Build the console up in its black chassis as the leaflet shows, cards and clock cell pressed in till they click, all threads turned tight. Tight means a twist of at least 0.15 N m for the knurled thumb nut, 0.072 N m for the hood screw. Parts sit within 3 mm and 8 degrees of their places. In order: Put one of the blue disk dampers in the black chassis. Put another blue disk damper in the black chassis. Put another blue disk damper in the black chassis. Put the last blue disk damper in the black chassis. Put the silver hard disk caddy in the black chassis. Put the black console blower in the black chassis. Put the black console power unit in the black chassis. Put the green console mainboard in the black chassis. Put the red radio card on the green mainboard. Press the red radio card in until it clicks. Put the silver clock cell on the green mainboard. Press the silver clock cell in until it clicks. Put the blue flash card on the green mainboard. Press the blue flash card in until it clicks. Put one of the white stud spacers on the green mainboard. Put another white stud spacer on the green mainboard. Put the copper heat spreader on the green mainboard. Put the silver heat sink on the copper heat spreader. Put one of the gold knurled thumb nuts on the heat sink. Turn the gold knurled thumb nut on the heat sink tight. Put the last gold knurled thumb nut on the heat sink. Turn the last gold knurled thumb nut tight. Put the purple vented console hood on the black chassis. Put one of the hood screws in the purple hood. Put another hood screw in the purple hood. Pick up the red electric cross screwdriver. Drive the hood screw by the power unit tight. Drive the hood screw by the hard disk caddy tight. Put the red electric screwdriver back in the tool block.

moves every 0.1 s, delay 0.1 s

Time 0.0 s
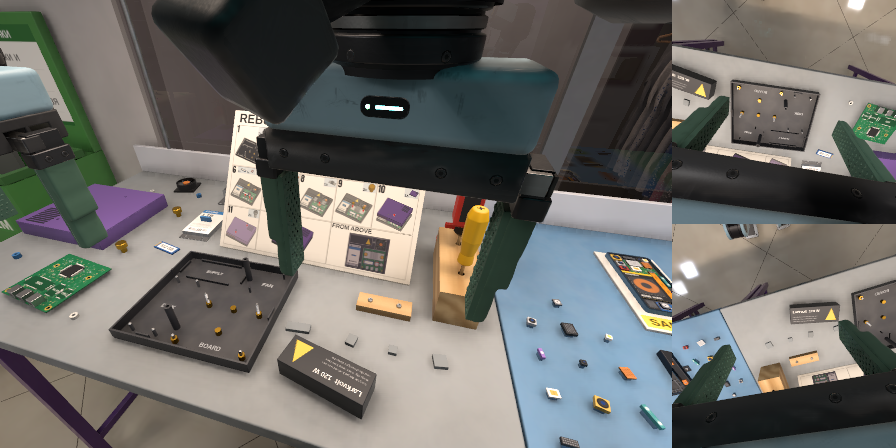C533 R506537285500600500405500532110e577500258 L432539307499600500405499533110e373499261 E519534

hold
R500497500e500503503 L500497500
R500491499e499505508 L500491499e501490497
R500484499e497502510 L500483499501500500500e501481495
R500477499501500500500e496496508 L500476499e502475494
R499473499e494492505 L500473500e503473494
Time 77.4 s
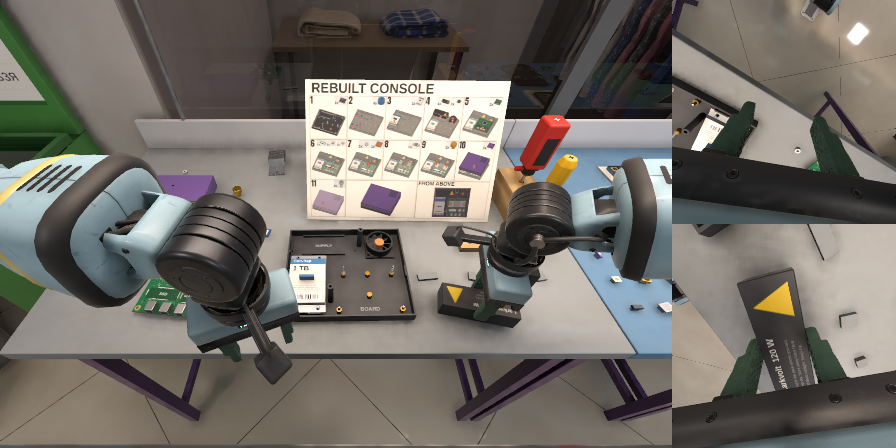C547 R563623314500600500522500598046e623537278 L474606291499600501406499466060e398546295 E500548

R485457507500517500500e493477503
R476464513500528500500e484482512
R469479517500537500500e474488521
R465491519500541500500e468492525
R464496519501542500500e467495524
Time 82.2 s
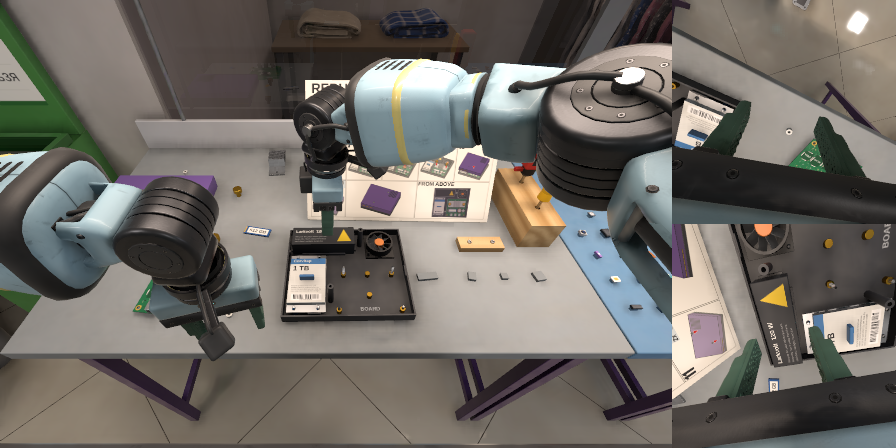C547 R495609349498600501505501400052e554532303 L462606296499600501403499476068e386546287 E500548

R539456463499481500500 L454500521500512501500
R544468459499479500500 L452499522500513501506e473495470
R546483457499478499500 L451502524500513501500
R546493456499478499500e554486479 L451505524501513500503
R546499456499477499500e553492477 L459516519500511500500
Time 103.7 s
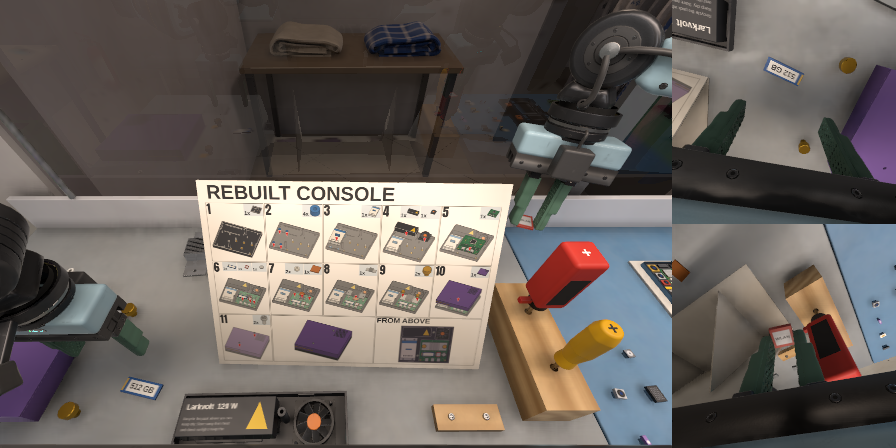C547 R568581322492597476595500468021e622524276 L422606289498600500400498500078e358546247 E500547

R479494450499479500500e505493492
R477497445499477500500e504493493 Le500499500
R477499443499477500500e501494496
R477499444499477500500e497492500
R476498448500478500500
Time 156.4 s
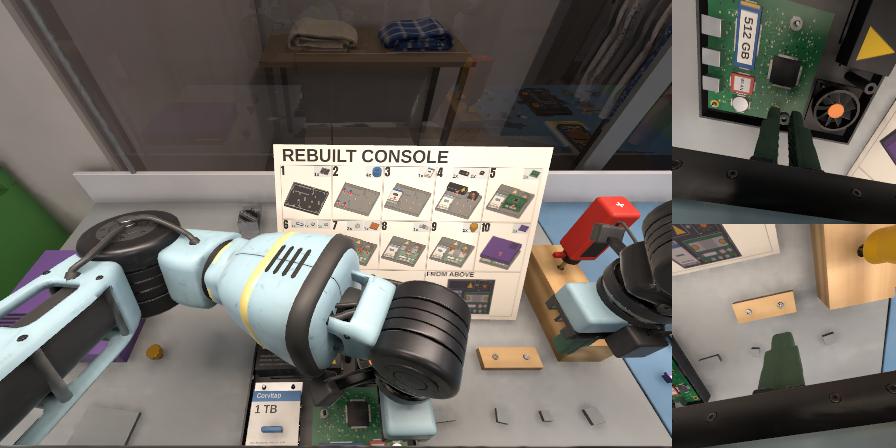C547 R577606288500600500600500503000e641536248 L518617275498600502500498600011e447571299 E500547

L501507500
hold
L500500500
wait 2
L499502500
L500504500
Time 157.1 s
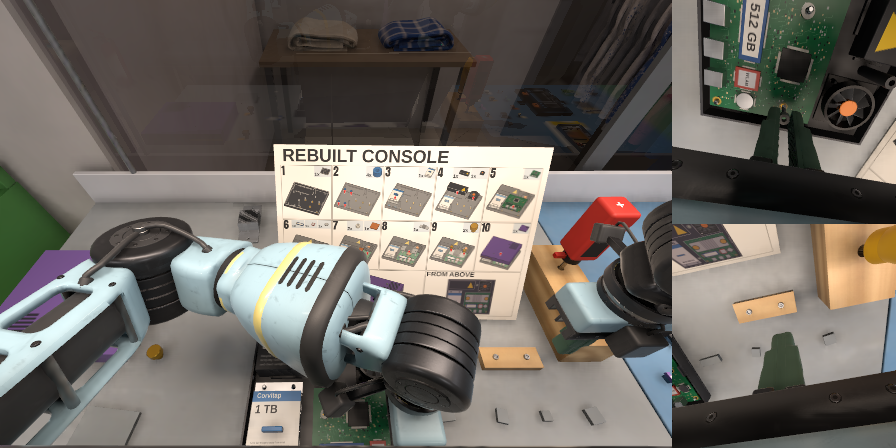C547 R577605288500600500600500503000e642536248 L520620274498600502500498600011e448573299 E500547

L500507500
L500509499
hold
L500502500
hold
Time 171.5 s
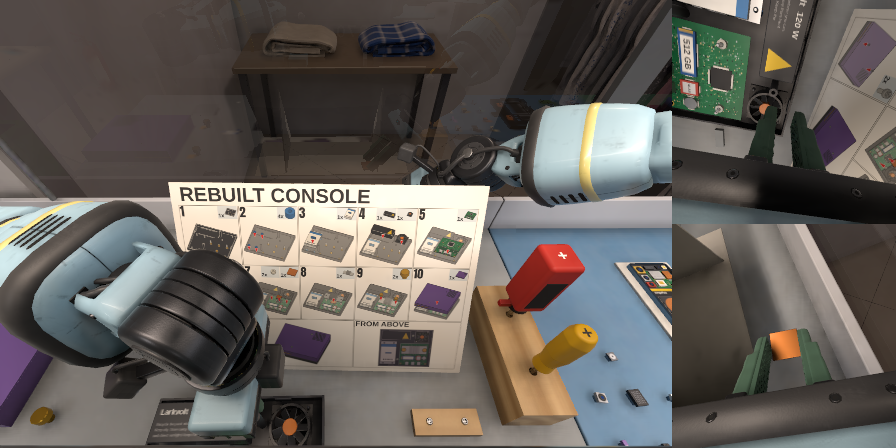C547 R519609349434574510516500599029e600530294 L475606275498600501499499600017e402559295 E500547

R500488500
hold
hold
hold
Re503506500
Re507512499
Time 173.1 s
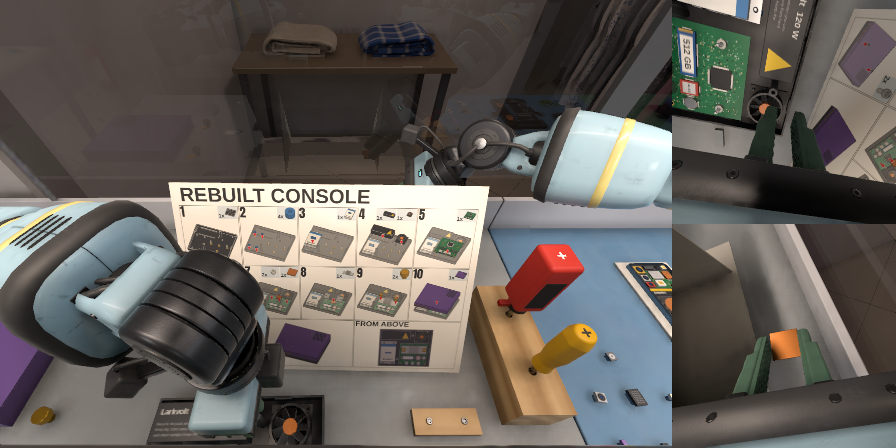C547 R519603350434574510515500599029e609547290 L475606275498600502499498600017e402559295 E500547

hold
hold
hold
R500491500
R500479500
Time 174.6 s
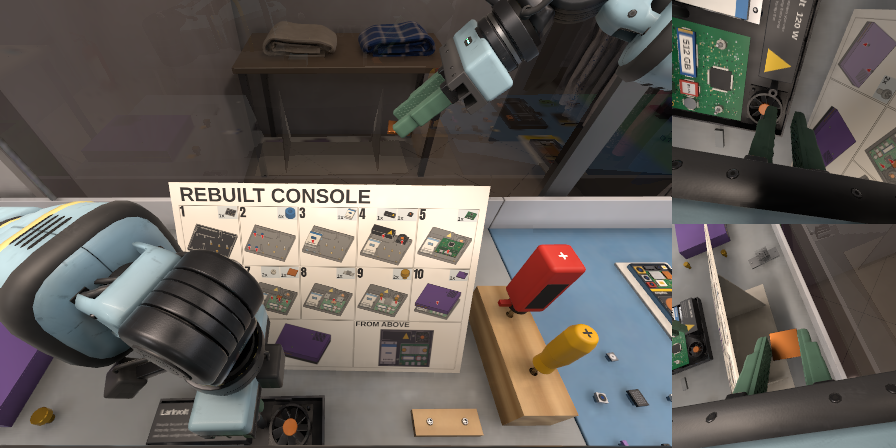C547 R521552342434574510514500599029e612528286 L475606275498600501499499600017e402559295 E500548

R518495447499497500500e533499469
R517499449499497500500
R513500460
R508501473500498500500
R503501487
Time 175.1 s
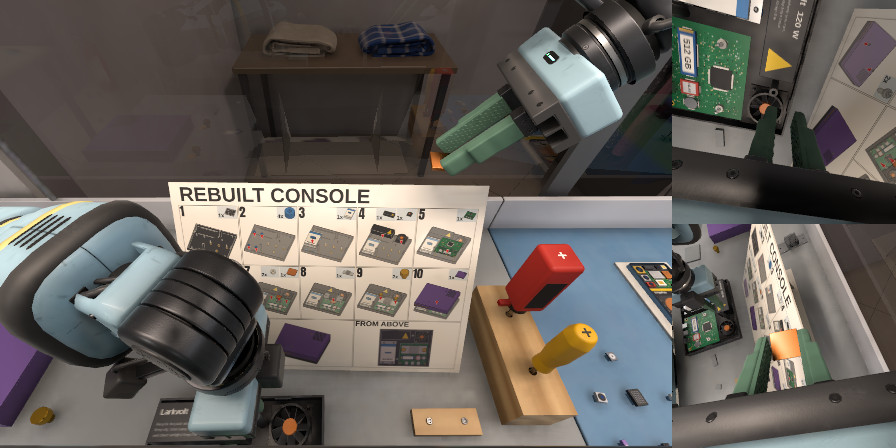C547 R529549318434575507510500599029e627527271 L475606275498600501499499600017e402559295 E500548

hold
R500500500
hold
hold
B497504500
B493510500
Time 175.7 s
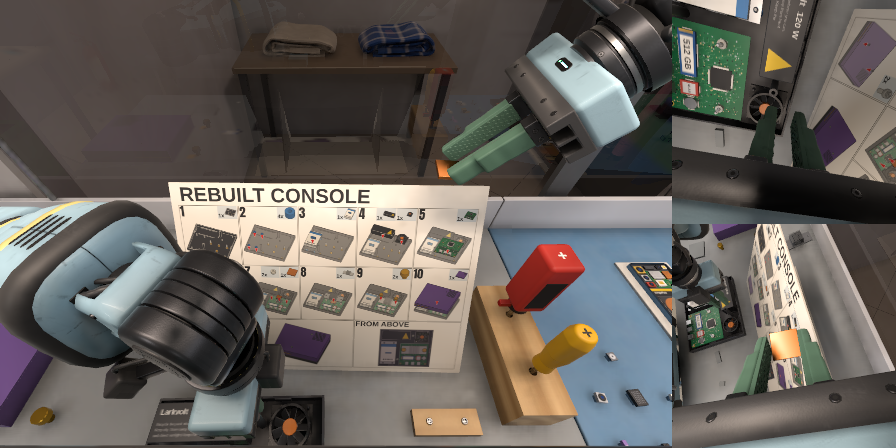C547 R530550315434575506509500600029e629528269 L475606275498600501499499600017e402559295 E500547

B488518500
B483524500
B479529500
B478532500
B477533500
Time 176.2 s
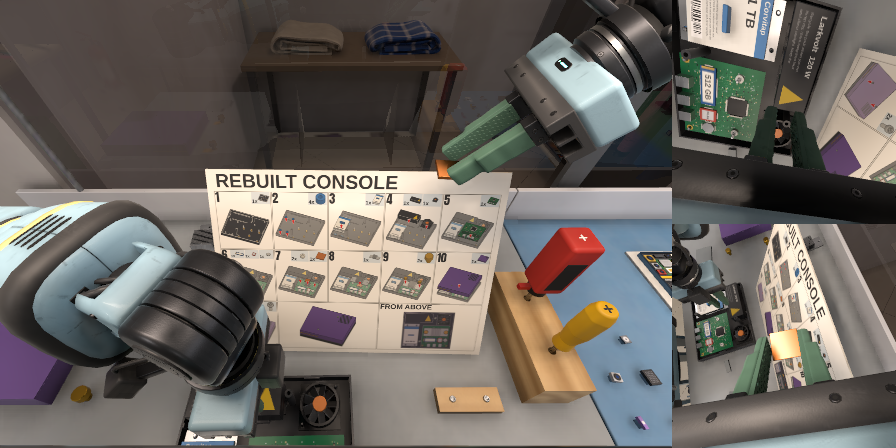C547 R530550315434574506509500600029e629528269 L475606275498600501499499600017e402559295 E500548

B477533500
B478531500
B481527500
B485521500
B490515500
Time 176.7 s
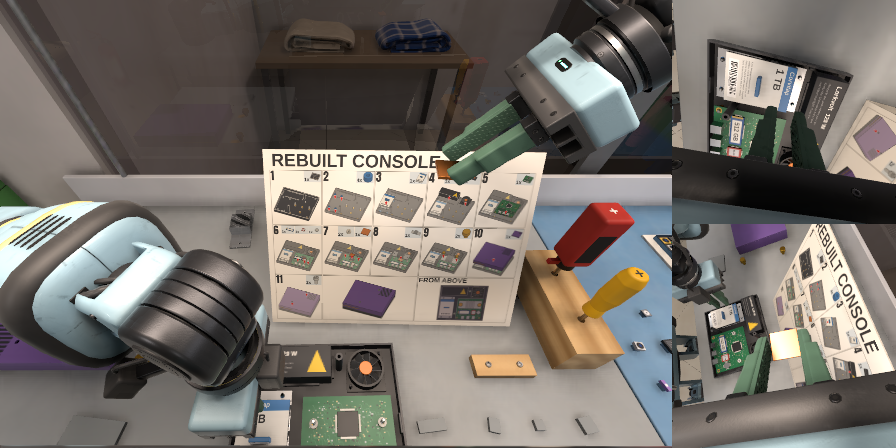C547 R530550315434575506509500600029e630528271 L475606275498600502499498600017e404559297 E500547

B495508500
hold
hold
hold
hold
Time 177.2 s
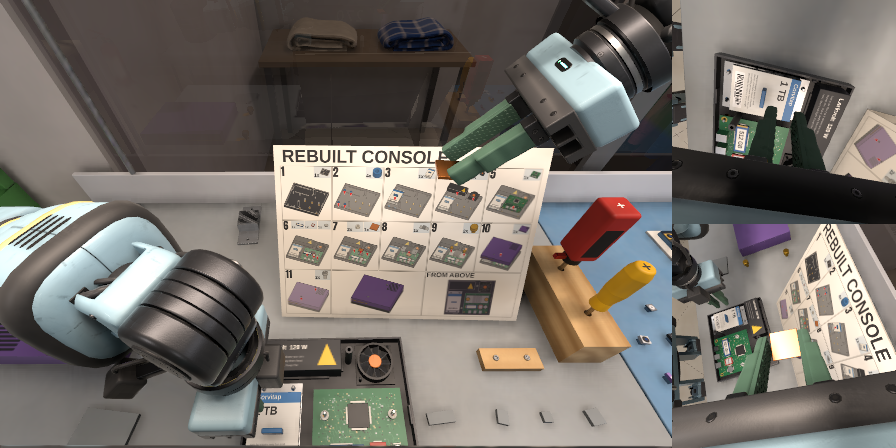C547 R530550315434575506509500600029e628528269 L475606275498600501499499600017e402559295 E500548

hold
R503503492500499500500
R508508484
R515518471500498500500
R519529460500496500500
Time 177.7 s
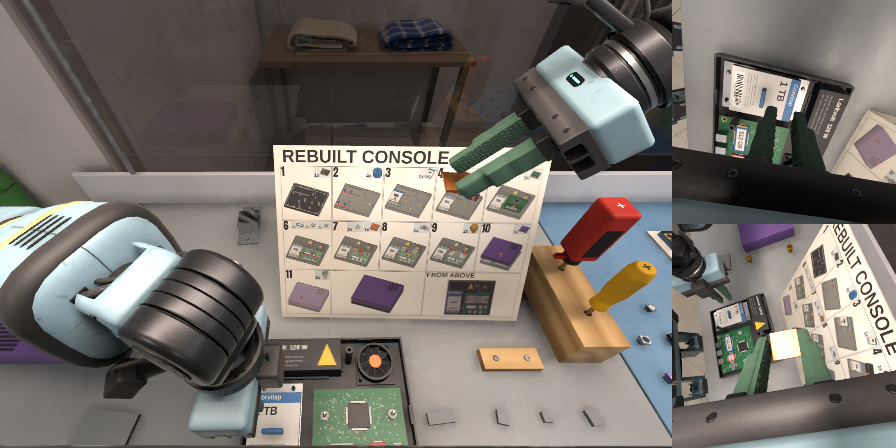C547 R533552310434575505508500600029e631529267 L475606275498600501499499600017e402559295 E500548

R520545456500496501500
R519558459500496501500
R514562470500497500500
R508560482e507516480
R503558491e503513491
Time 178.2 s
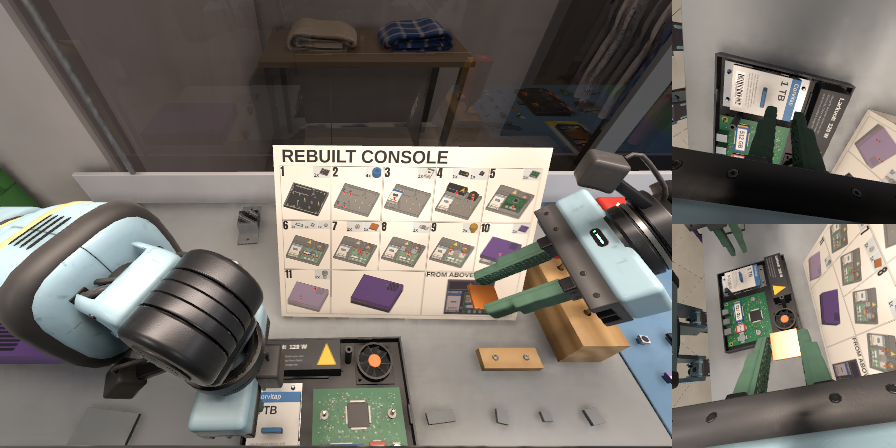C547 R541580291433574502502499600029e642542248 L475606275498600501499498600017e402559295 E500548

R501556496e500511500
R501555498e498514505
R501553499
R500553498
R500550498500500500500
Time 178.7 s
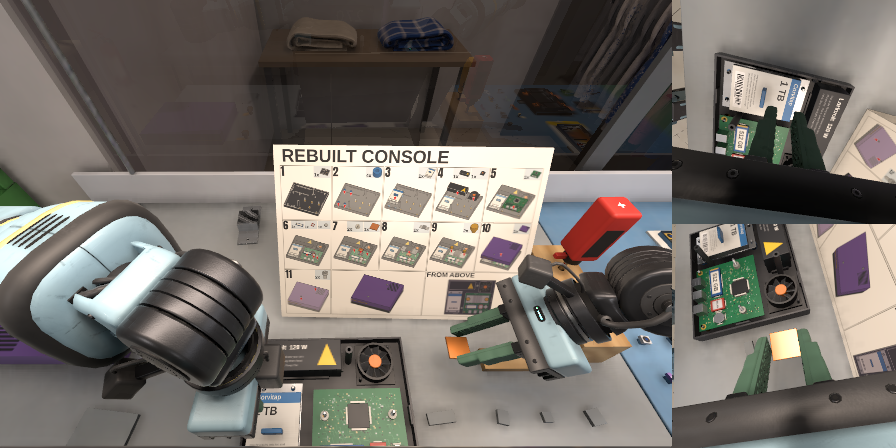C547 R542606288432574501502500600029e642549247 L475605275498600502499498600017e402559295 E500548

R500538499
R501526500
R501513500
hold
hold
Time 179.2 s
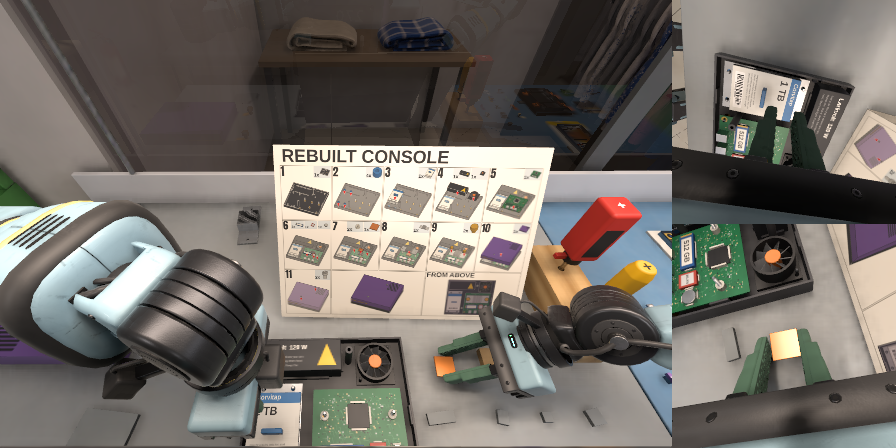C547 R542625288432574501502500600029e640555250 L475605275498600501499498600017e402559295 E500547

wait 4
R500499500
hold
hold
hold
R500504500
R501508500
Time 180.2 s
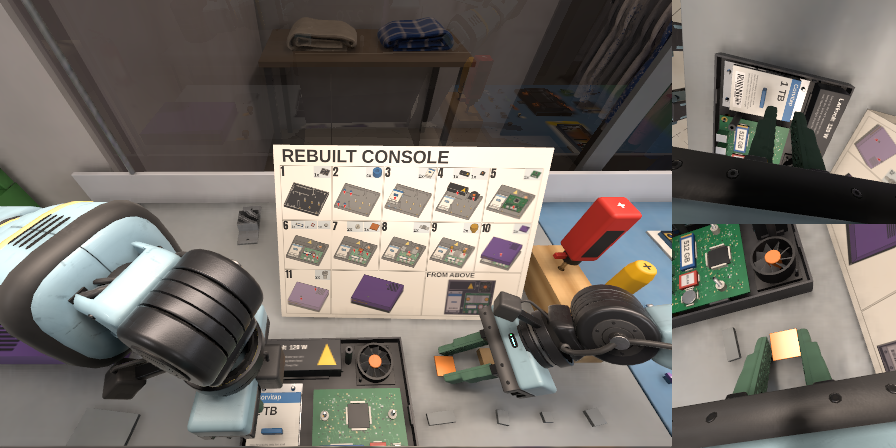C547 R542624288432574501502500600029e640555250 L475605275498600501499499600017e402559295 E500548

R501510501
R500509501
R500506500
hold
hold
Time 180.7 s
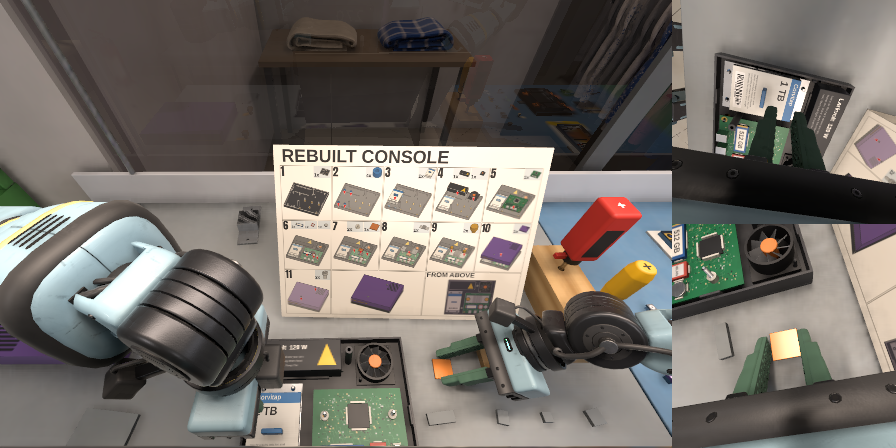C547 R542628288432574501502500600029e640556251 L475605275498600501499499600017e402559295 E500548

R500501500500499500517
hold
hold
hold
R500496498 L499496500
R500488499 L498489501
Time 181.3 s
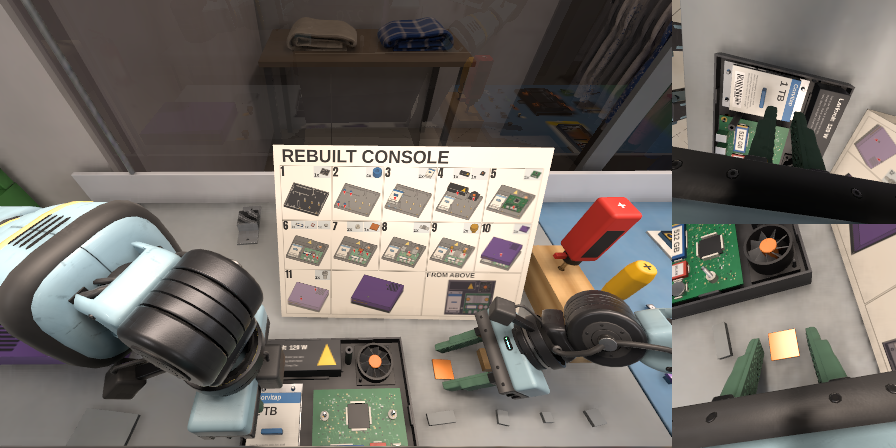C547 R542628288432573501501500600046e640556251 L475605275498600501499499600017e402559295 E500548

R500479501500500499500e502489498 L492478506
R500473500500500497500 L482466514
R499477499500500490500 L472463521
R499491499499500479500 L465471526
R499501500499500469500 L466483526
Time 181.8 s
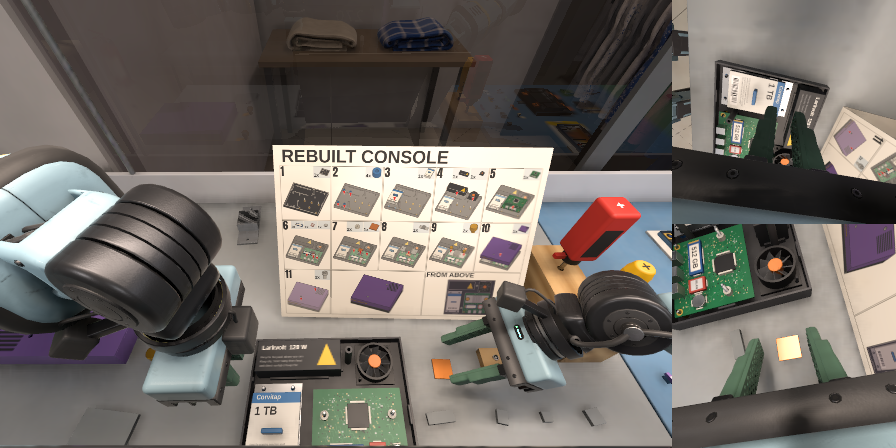C547 R542619288438578501501500600046e640552251 L468592281498600501499499600017e393550292 E500547

R500503502499501462500e461488566 L474493521500500500500
R501503502500501464500 L485502513
R502504502500501471500 L494509505
R502508500500501481500 L499509500
R501513499500500491500 L501504499
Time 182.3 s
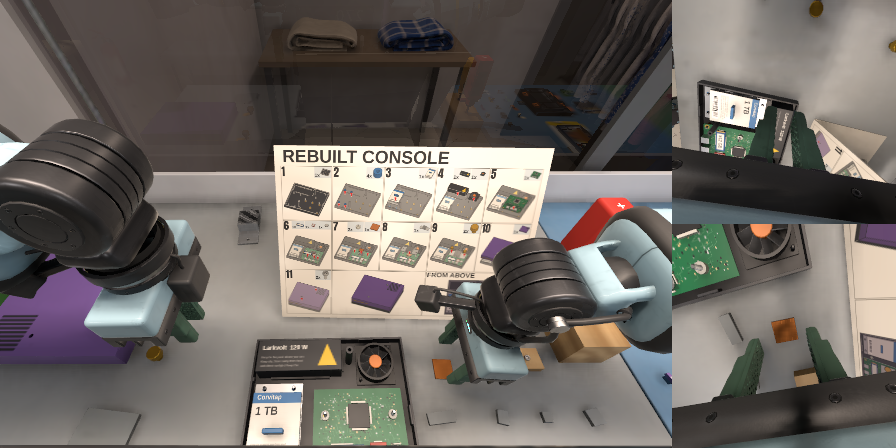C547 R543620288491600500502500600046e622547279 L456589289499600501499499600017e382549283 E500548

R501513499
hold
L500500500
hold
hold
R500506500
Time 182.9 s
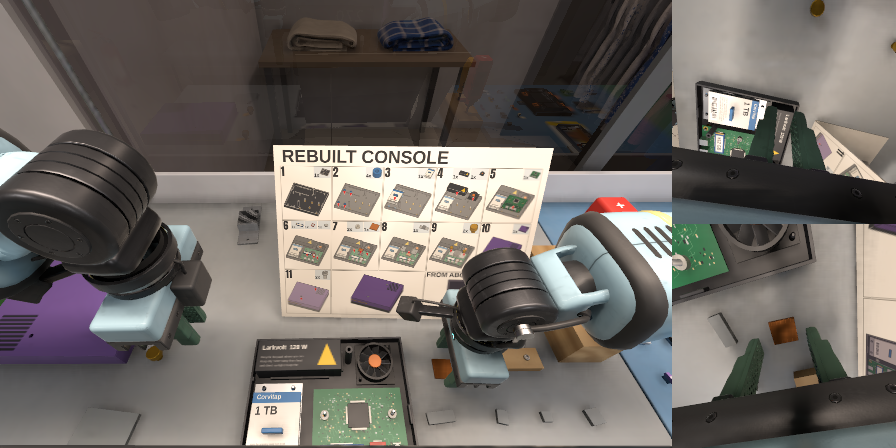C547 R543624288499600500502500600046e618549283 L456590289498600501499499600017e381550283 E500547

R500512500e495502503
R500515500e495504503
R500513500e497507501
R500508499e498506500
Re499502500
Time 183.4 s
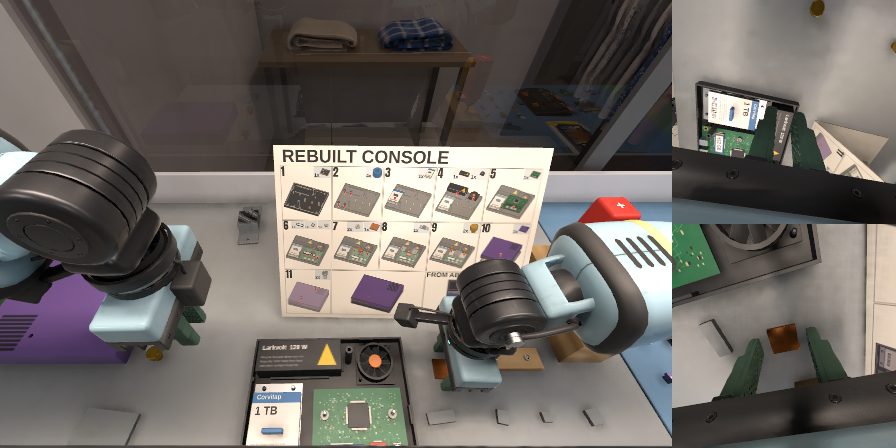C547 R543630288499600500502500600046e617551284 L456590289498600501499499600017e381550283 E500548

hold
R500500500
R500500500500500499472
hold
hold
hold
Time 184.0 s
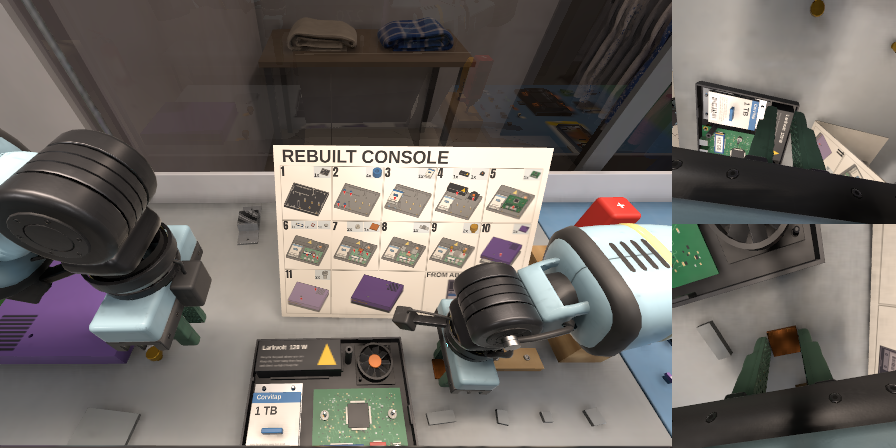C547 R543630288500600500502500600029e616551284 L456590289498600501499499600017e381550283 E500547

hold
hold
R500492501
R499482500
R496470498
R490465495
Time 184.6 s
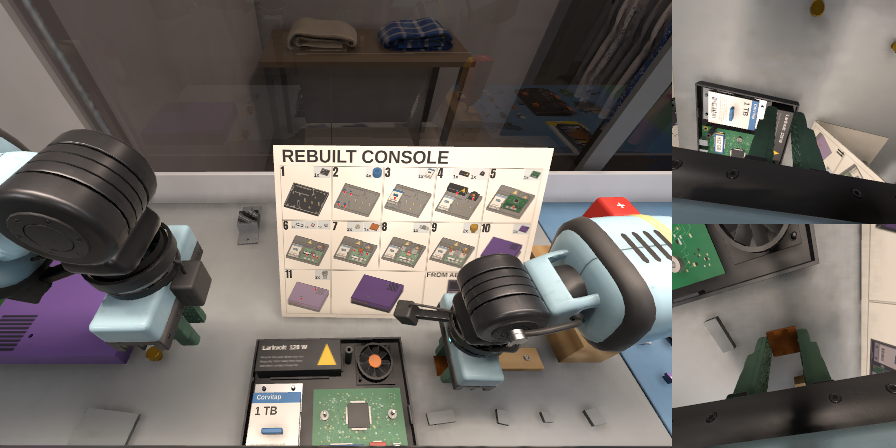C547 R542625288500600500502500600029e617549284 L456590289498600501499499600017e381550283 E500547

R476472489
R463485483499499500500e464493526
R454494478499498500500e451498531
R450498477500498500500e443502530
R451500477
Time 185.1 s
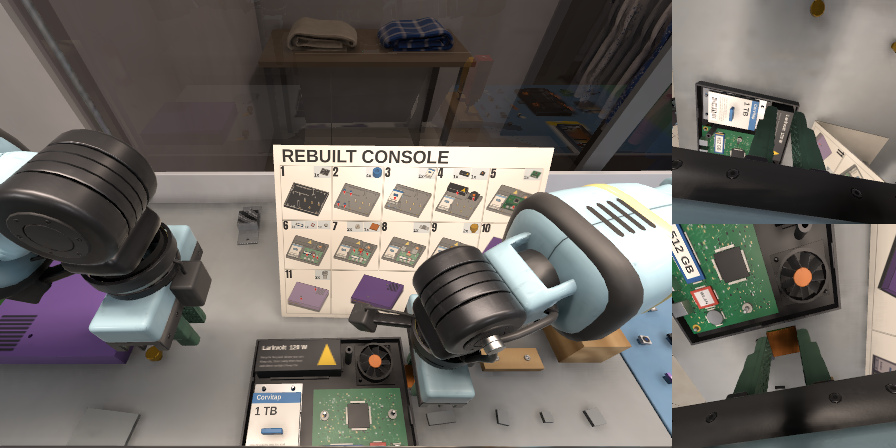C547 R528614281500600500501500600029e603544294 L456590289498600501499499600017e381550283 E500548

R456501478500499501500
R468508484500499501500
R482515491
R492519496
R498517499500499500500
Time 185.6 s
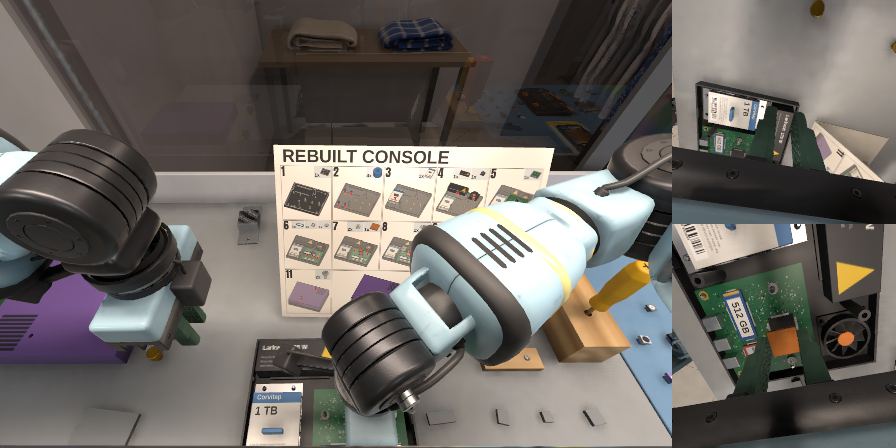C547 R508619271500600500499500600029e578549302 L456590289498600501499499600017e381550283 E500547

R500511500
hold
hold
hold
R501502500
R501505500500500499500
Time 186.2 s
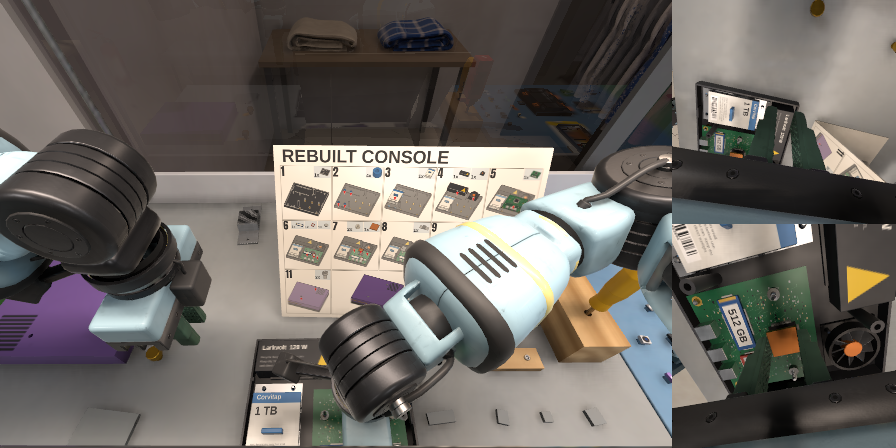C547 R508623271500600500498500600029e577552302 L456590289498600501499499600017e381550283 E500547

R500507500
R500507500
hold
hold
hold
R500501500500500500510
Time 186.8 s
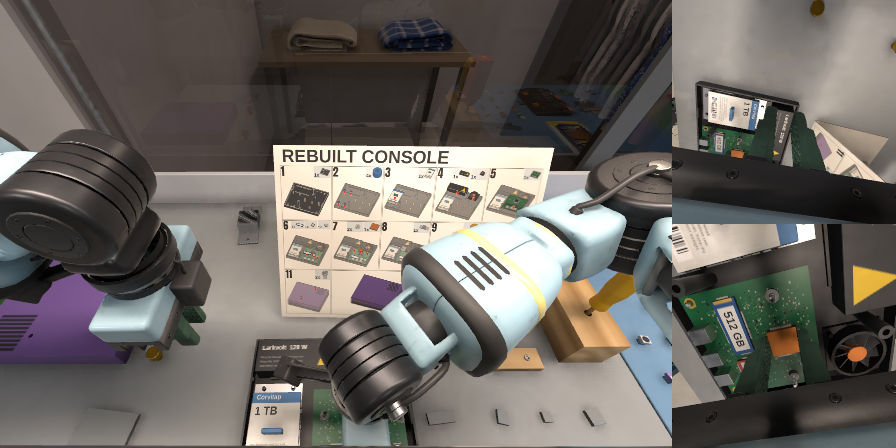C547 R508625271501600500498500600029e576554302 L456590289498600501499499600017e381550283 E500547

R500501500500500500505
hold
hold
R500494500 L499500505500500500503
R500484500 L498500515
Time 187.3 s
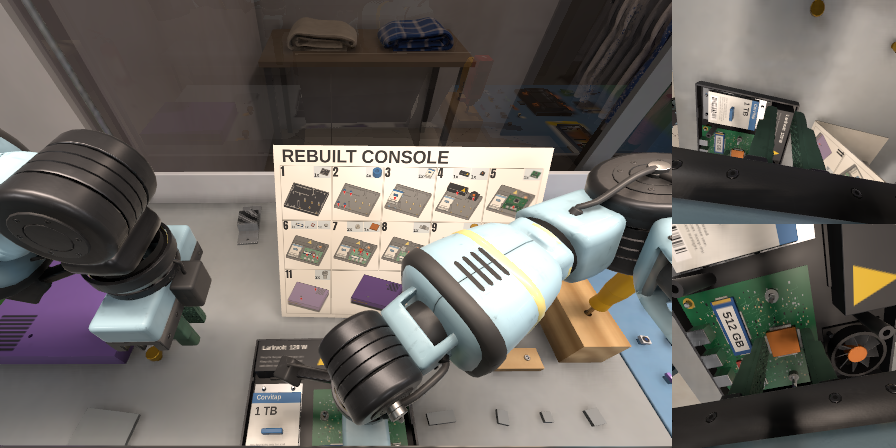C547 R508626271501600500498500600036e576554302 L456590289498600501499499600017e381550283 E500548

R505470502e507477500 L498500530500499500507
R514455505e519466498 L497500546
R528452510e539465492 L496500557500499500508
R545464514e559474482 L495501561500498500500
R556479518e571485471 L495500562501498500507
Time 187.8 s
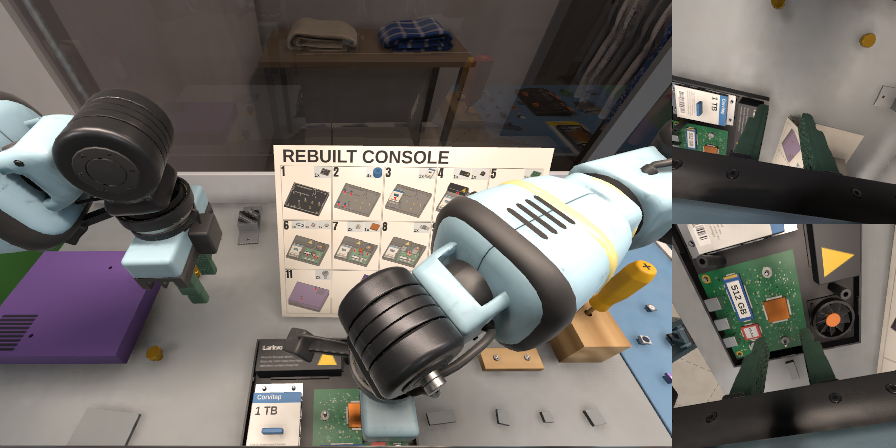C547 R514608273501600500498500600034e585541301 L455590308498600500498500600035e384550284 E500547

R561491519500500500500e574496461 L495500563501498500500
R561498519e571501454 L495500563501498500508
R561501519500500500500e563503448 L495503563
R554500518 L495511561501499500507
R543500514 L496525559501498500500
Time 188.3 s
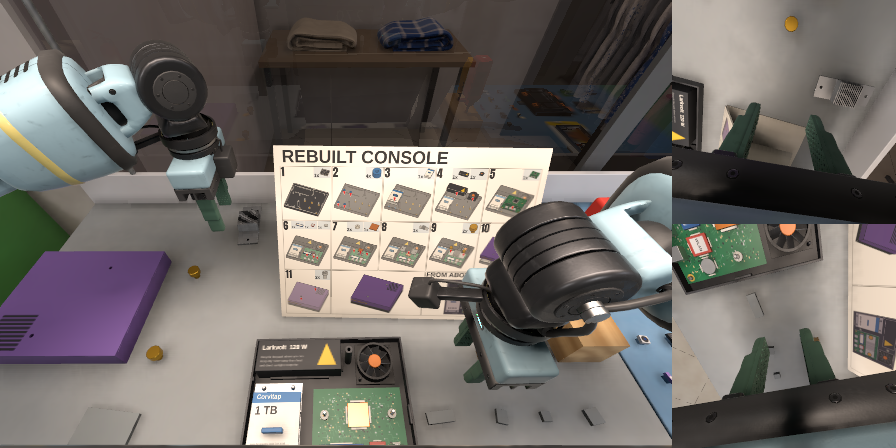C547 R546603284500600500498500600034e622539279 L452591341499600499494501600050e394549292 E500547

R529503509 L496539554501498501504
R515508505 L496551545e535515513
R505510502 L497552533
R501506500500500500500 L498540518
L499525506
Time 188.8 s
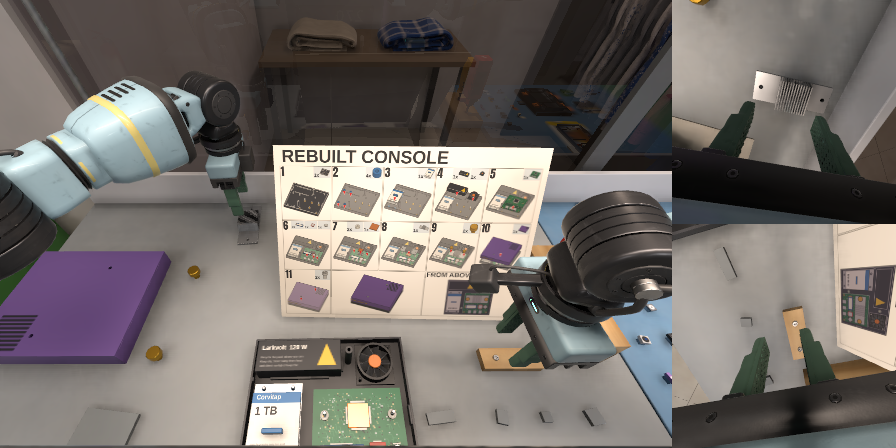C547 R559605288500600500498500600034e633541266 L450612366498600498492502600061e413556300 E500548

L500511501
hold
hold
hold
L500506500
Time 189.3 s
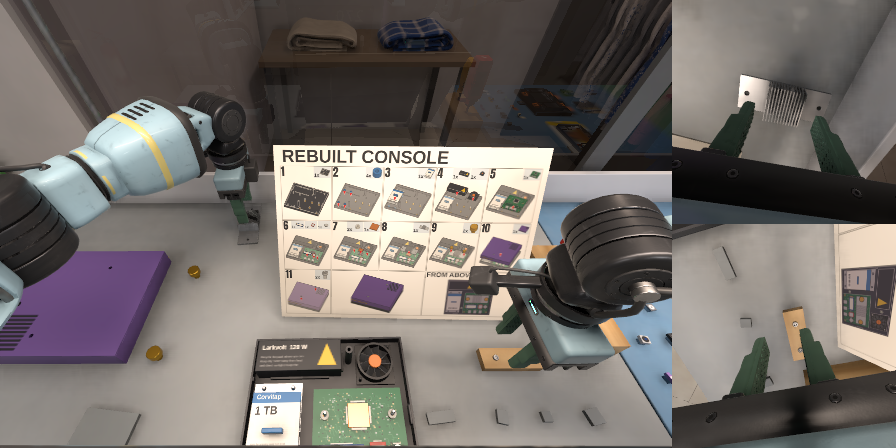C547 R559606288500600500498500600034e633542266 L449618368498600499492501600061e415559300 E500547

L500512499
L500517499
L500517500
L501516500
L501513500
